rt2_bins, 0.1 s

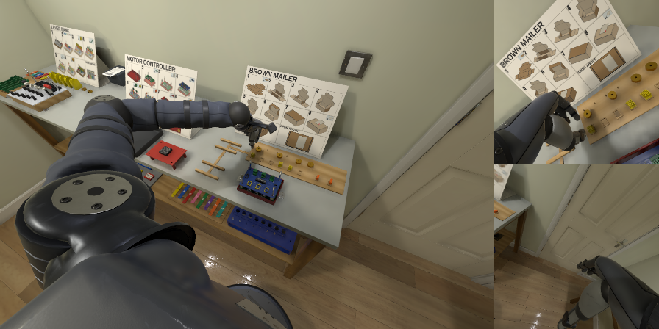R 357 -452 331, 0 0 -100, 100 0 0, 96, tips 15 -12 123, 21 106 124, 4 106 125, -13 107 122, -28 104 102. L 554 361 101, 0 1 -100, -97 -23 0, 8, tips 15 -30 124, 15 -64 125, 6 -43 74, -10 -40 66, -21 -39 60. Base. Head 38 50. Camera 110 47 622, 50 40 -77, 62 -78 0

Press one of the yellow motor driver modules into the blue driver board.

0 128 128 128 128 128 128 0 128 128 128 128 128 128 128 128 128 128 128 128 128 128 128 129 130 119 127 128 128 233 128 128 128 128 128 128 128 128 128 128 128 128 128 128 128 128 128 128 128 128
